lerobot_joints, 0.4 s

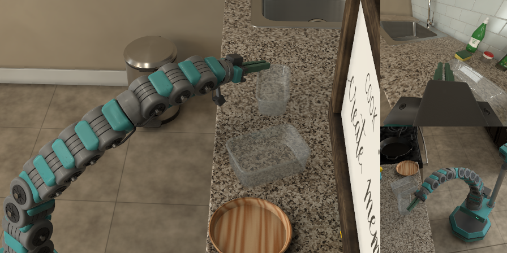R joints -10 7 16 10 -16 14 -22, 778 -202 1029, 95 -8 -30, -5 -99 11, 5. Torso joints 214. Camera -253 -1161 2108, 45 57 -68, 76 -65 -4
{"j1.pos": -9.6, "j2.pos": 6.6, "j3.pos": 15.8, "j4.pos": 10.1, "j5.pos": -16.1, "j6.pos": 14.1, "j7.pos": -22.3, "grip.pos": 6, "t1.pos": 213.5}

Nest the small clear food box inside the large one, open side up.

{"j1.pos": 3.9, "j2.pos": 6.8, "j3.pos": 6.9, "j4.pos": 11.2, "j5.pos": -25.3, "j6.pos": 13.5, "j7.pos": 3.0, "grip.pos": 6, "t1.pos": 213.5}
